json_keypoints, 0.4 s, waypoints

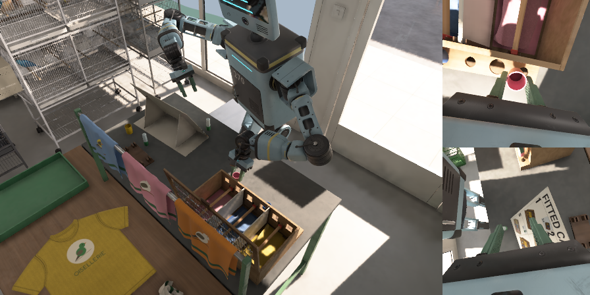R 347 -112 306, -11 51 -85, 98 22 0, 56. L 336 315 92, 21 6 -98, 24 -97 0, 37. Base. Camera 880 1077 1242, -36 -60 -72, -86 51 0
{"right": {"points": [360.7, -173.2, 408.7, 310.4, -120.6, 306.0, 384.1, -104.0, 306.3]}, "left": {"points": [310.4, 307.9, 208.8, 342.7, 287.0, 91.6, 329.0, 342.5, 91.9]}, "base": [0.0, 0.0, 0.000]}

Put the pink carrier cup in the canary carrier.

{"right": {"points": [360.1, -173.3, 409.0, 309.9, -120.6, 306.4, 383.7, -104.1, 306.6]}, "left": {"points": [304.7, 356.8, 193.2, 337.1, 338.5, 76.0, 322.6, 390.1, 76.2]}, "base": [-0.1, 0.0, 0.000]}
